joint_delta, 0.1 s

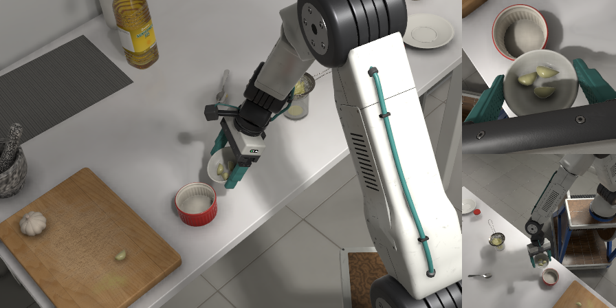R joints 63 29 118 51 39 52, 577 -454 95, 48 14 -87, 37 -93 6, 84. Camera 416 457 1151, 10 -66 -74, -99 -5 -9

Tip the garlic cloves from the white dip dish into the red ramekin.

R424483494282427713490
